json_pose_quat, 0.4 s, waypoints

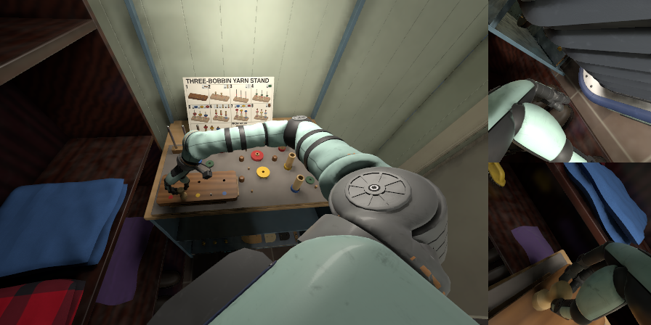R 446 -53 912, 0 -1 -100, 22 98 -1, 17, tips 11 25 104, 18 55 105, 3 54 104. L 39 247 466, -25 13 -96, -85 44 28, 81, tips 13 10 103, 18 -89 104, 3 -90 105. Base. Head -36 48. Camera 86 -46 1435, 50 -39 -77, -58 -81 4
{"right": {"position": [0.446, -0.053, 0.912], "rotation": [0.000, 0.111, 0.994, -0.003], "gripper": 0.017, "thumb": [0.011, 0.025, 0.104], "index": [0.018, 0.055, 0.105], "middle": [0.003, 0.054, 0.104]}, "left": {"position": [0.039, 0.247, 0.466], "rotation": [0.075, 0.514, -0.846, -0.122], "gripper": 0.081, "thumb": [0.013, 0.010, 0.103], "index": [0.018, -0.089, 0.104], "middle": [0.003, -0.090, 0.105]}, "base": [0.000, 0.000, 0.000], "head": [-0.621, 0.836]}

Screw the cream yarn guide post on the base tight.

{"right": {"rotation": [-0.002, 0.476, 0.879, 0.001], "gripper": 0.002, "thumb": [0.016, 0.041, 0.099], "index": [0.017, 0.042, 0.101], "middle": [0.003, 0.051, 0.103]}, "left": {"position": [0.039, 0.247, 0.467]}}
